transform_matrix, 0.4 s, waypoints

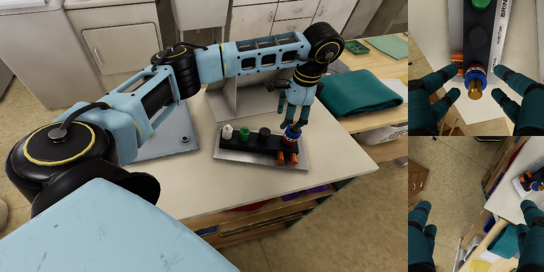R 541 -181 488, 0 0 -100, 0 100 0, 112, tips 19 -66 131, 19 66 131, -19 66 131, -19 -66 131. L 564 170 170, 2 -2 -100, 76 65 0, 45, tips 19 30 131, 19 -31 131, -19 -30 131, -19 30 131. Base. Head 46 52. Camera 108 53 597, 42 44 -79, 72 -69 0
right matrix: -1.000 0.000 -0.003 0.541 0.000 1.000 0.001 -0.181 0.003 0.001 -1.000 0.488; gripper: 0.112; thumb: 0.019 -0.066 0.131; index: 0.019 0.066 0.131; middle: -0.019 0.066 0.131; ring: -0.019 -0.066 0.131
left matrix: -0.652 0.758 0.020 0.564 0.758 0.652 -0.023 0.170 -0.030 0.000 -1.000 0.170; gripper: 0.045; thumb: 0.019 0.030 0.131; index: 0.019 -0.031 0.131; middle: -0.019 -0.030 0.131; ring: -0.019 0.030 0.131
base: 0.000 0.000 0.000
head: 0.806 0.907

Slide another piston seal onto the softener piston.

right matrix: -1.000 0.000 -0.002 0.541 0.000 1.000 0.000 -0.178 0.002 0.000 -1.000 0.489
left matrix: -0.396 0.918 0.002 0.461 0.918 0.396 -0.018 0.297 -0.018 -0.005 -1.000 0.167; gripper: 0.046; thumb: 0.019 0.031 0.131; middle: -0.019 -0.031 0.131; ring: -0.019 0.031 0.131
head: 0.804 0.907
